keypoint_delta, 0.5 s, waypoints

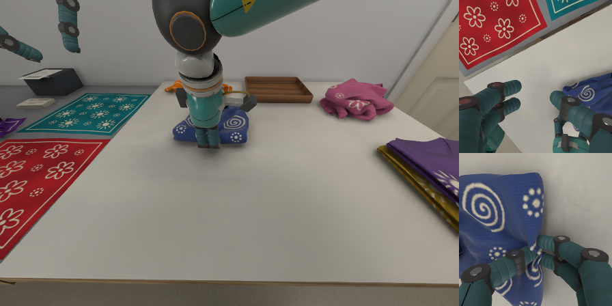R -39 225 306, 0 93 37, -6 37 -93, 0, tips 0 -6 141, 12 8 143, -12 8 144. L -258 41 277, 5 100 0, 50 -3 86, 33, tips 0 26 146, 12 -24 147, -12 -25 147. Base. Head 0 42. Camera 1049, 0 67 74, 100 0 0

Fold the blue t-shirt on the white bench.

R500502500t500519491i500483494m500483493 L500500500498500496502500504t500499500i500501500m500501500 B500500500 E499500
